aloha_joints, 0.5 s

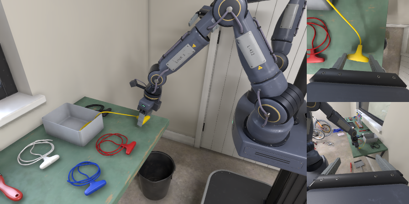R joints 4 -2 0 102 43 70 81, 414 -132 1210, 26 84 -47, 97 -24 10, 110. L joints -25 42 -41 101 16 28 159, 529 246 879, 25 0 -97, -5 -100 -2, 68. Torso joints 507. Camera 194 896 1402, 35 -78 -51, -91 -42 1
[-0.437, 0.738, -0.707, 1.759, 0.271, 0.489, 2.768, 0.62, 0.076, -0.036, -0.001, 1.783, 0.757, 1.229, 1.421, 1.00, 0.507]

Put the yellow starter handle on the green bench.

[-0.406, 0.786, -0.699, 1.761, 0.369, 0.441, 2.669, 0.53, 0.075, -0.035, -0.001, 1.783, 0.757, 1.229, 1.421, 1.00, 0.507]
